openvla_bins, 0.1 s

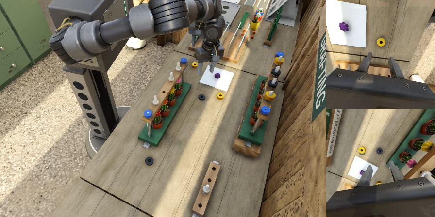R 187 -167 994, -1 62 78, -95 24 -20, 48. L 187 -329 1195, 0 62 78, -86 -40 32, 48. Camera 847, 0 -63 -78

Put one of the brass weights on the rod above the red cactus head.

140 139 140 128 128 128 110 128 128 128 128 128 128 111
